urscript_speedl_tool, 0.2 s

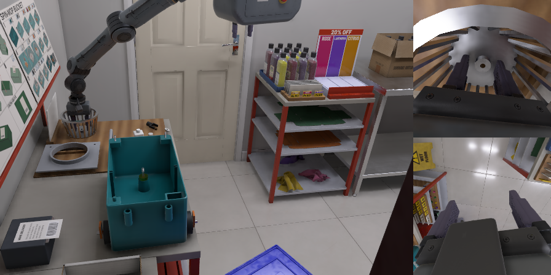R 218 453 2055, 0 100 0, 86 0 51, 94. L -539 763 1454, 1 100 0, -98 1 -19, 46. Base. Camera 795, 2 48 88, 100 -4 0

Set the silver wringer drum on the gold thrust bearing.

speedl(in_tool([0.000, 0.000, 0.000, 0.00, 0.00, 0.00]), a=5) # right
rq_move(0) # right
speedl(in_tool([0.000, 0.001, 0.027, -0.02, 0.00, 0.00]), a=5) # left
rq_move(215) # left
set_base([0.000, 0.000, 0.00])
